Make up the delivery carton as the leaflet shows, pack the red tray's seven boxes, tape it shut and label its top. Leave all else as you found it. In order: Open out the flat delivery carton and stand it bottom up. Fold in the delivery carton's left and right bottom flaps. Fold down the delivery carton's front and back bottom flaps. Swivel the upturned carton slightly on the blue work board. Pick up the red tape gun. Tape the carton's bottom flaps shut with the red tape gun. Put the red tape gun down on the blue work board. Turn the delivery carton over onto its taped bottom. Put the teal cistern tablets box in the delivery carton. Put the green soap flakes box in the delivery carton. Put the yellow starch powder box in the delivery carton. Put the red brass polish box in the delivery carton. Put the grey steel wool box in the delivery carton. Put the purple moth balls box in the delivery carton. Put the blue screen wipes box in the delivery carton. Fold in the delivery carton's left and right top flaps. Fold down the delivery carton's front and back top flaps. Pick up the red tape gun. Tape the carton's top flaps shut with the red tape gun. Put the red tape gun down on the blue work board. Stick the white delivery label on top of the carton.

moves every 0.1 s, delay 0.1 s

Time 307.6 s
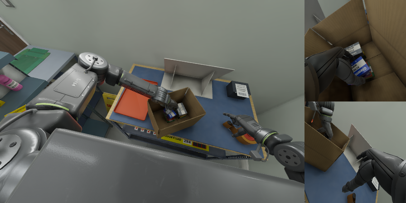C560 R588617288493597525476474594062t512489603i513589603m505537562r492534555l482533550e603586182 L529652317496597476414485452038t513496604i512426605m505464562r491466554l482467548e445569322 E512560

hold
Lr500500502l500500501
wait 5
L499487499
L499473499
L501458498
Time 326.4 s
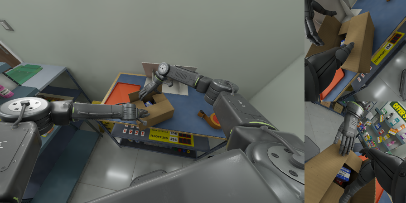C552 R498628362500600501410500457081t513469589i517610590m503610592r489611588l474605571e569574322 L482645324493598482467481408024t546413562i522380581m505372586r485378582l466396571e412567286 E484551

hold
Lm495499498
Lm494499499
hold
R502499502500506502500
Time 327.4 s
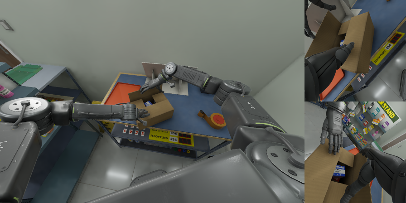C552 R500626369488599502401488497081t512469588i517610590m504611591r489611588l474605571e579576318 L482645324493598482467480408025t546413562i522380581m502371585r485378582l466396571e412567286 E484551

R500499517500536511500
R497505516500532510500 Lm498500500
R496518514500524508500 Lm499500500
R495534510501514505500
R499536500500507501500
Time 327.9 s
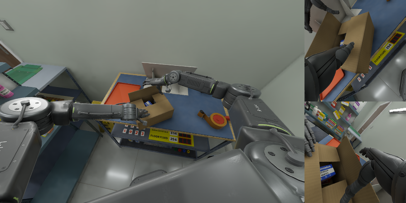C552 R500630376477597509411475538081t512469588i517610590m504611591r489611588l474605571e584577315 L482645324493598482467480408025t546413562i522380581m502371585r485378582l466396571e412567286 E484551

R506519484499502497500 Lm499501501
R513502470498501493500
R517497463496500490500e522481495 Lm499501501
R517500463495500488500i502498501
R515506465494499488500
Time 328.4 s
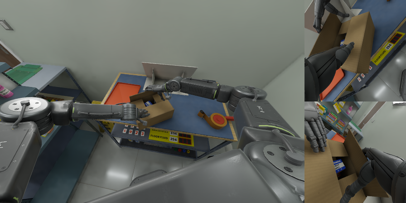C552 R505636365487599506411486543081t512469588i514611589m503611591r489611588l474605571e590575312 L482645324493598482467481408025t546413562i522380581m504371585r485378582l466396571e412567286 E484551

R512512468494499488500
R509518472494498488500
R506522478495498488500i505495504
R503526484495498489500i506494505
R501525489496499491500i506494505
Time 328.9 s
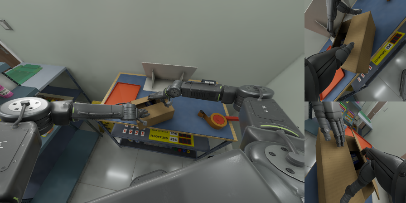C552 R510644355504600498410504543081t512469588i514612587m502612589r489611588l474605571e591575311 L482645324493598482467480408025t546413562i522380581m504370585r485378582l466396571e412567286 E484551

R500517494i507495505m501498502
R499502497i506495504m501497502 L498495498
R499482500499498498500m502497503 L499481496e499486502
R501464502m502496503 L500465490m498502503e495477501
R507449503i502497502m501498501 L499452480e489468498
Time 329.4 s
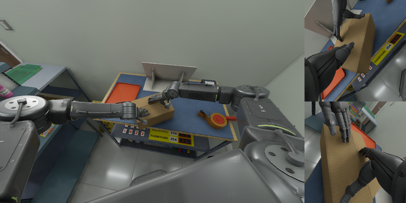C552 R511641354508600496410509542081t512469588i520609590m504610592r489611588l474605571e590574312 L483640323493598481467480408024t546413562i522380581m504371586r485378582l466396571e411563286 E484551

R511450503m500500499 L498454477
R508466502i500498502m500502499 L498469482m499500499
Ri497502499 Lm501498497
Ri497503498 Lm502499498
Ri497503498
